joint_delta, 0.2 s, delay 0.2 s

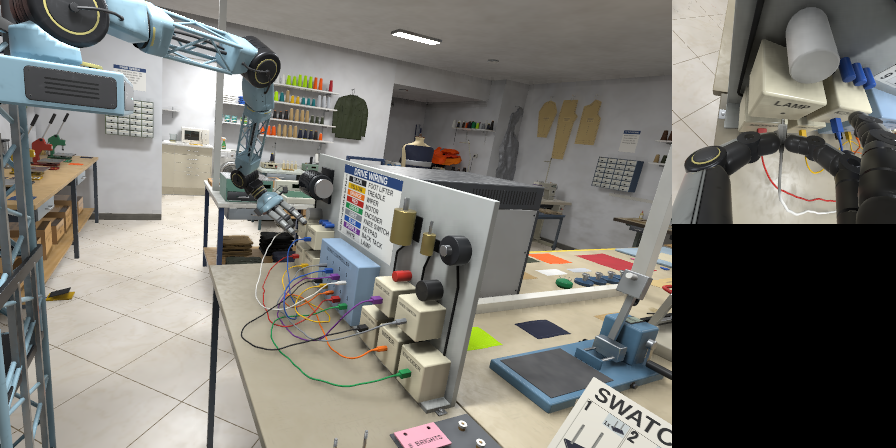R joints -26 85 29 81 73 -69 26, 714 390 169, 62 -40 -67, -12 -90 42, 4, tips 0 -17 160, 30 93 177, 0 11 161, -30 93 177. Torso joints 950. Base. Camera 230 -982 565, 43 87 -24, 90 -41 11

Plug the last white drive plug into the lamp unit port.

R496511510466533482491496t500511493m500484490r500500500 B500500500
